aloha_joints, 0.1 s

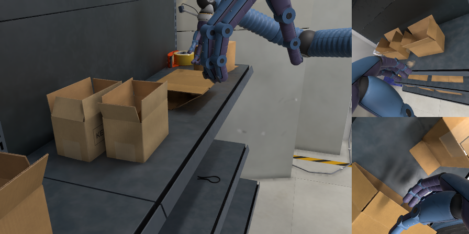R joints -27 74 61 91 87 -106 133, 501 -858 951, 62 46 -63, -51 -38 -77, 53, tips 15 6 144, 23 73 142, 6 75 142, -10 75 137. L joints 87 5 -37 86 30 -116 42, 827 -33 1138, 0 0 -100, -100 0 0, 116, tips 15 27 139, 23 -111 142, 6 -111 142, -11 -111 137. Torso joints 242. Camera 1108 326 1248, -37 -84 -39, -91 41 -2
[1.516, 0.085, -0.652, 1.496, 0.530, -2.019, 0.727, 1.00, 0.015, 0.027, 0.139, 0.023, -0.111, 0.142, 0.006, -0.111, 0.142, -0.011, -0.111, 0.137, -0.463, 1.296, 1.071, 1.584, 1.519, -1.852, 2.319, 0.45, 0.015, 0.006, 0.144, 0.023, 0.073, 0.142, 0.006, 0.075, 0.142, -0.010, 0.075, 0.137, 0.242]

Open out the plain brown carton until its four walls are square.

[1.514, 0.085, -0.653, 1.497, 0.530, -2.017, 0.727, 1.00, 0.015, 0.027, 0.139, 0.023, -0.111, 0.142, 0.006, -0.111, 0.142, -0.011, -0.111, 0.137, -0.476, 1.263, 1.029, 1.586, 1.507, -1.788, 2.295, 0.39, 0.015, 0.010, 0.144, 0.023, 0.068, 0.142, 0.006, 0.070, 0.142, -0.010, 0.070, 0.137, 0.242]
